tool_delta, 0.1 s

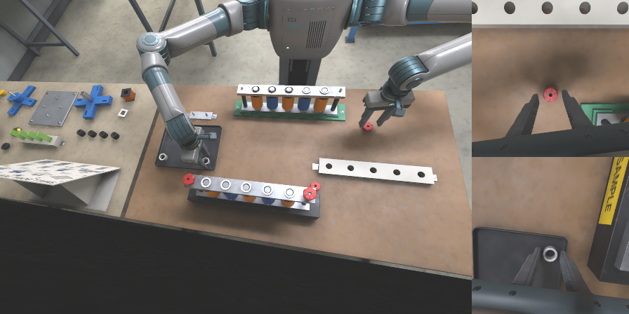R -261 816 341, 0 100 0, -16 0 -99, 43. L 390 800 446, 0 100 0, -100 0 1, 52. Base. Camera 844, -15 91 39, 99 16 0

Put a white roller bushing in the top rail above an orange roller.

R500500500500500501460 L500500500 B500500500
